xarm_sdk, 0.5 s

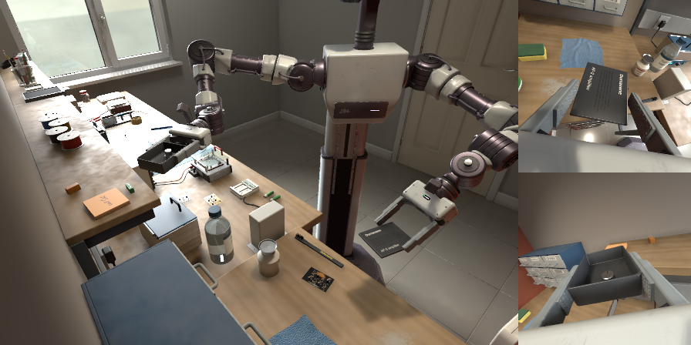R 542 -565 403, 94 -34 0, -34 -94 0, 81. L 626 5 235, 37 -73 -57, -89 -45 0, 85. Camera 1197 -234 775, -84 -11 -54, -10 99 -5
right.set_servo_cartesian([541.5, -565.2, 402.6, -19.3, -90.0, 179.1])
right.set_gripper_position(662)
left.set_servo_cartesian([625.7, 4.7, 235.1, 179.8, -54.9, -62.8])
left.set_gripper_position(694)

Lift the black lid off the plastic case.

right.set_servo_cartesian([550.3, -697.7, 401.9, 137.5, -89.9, 1.1])
right.set_gripper_position(572)
left.set_servo_cartesian([634.5, 8.5, 165.3, 179.7, -54.7, -49.6])
left.set_gripper_position(605)
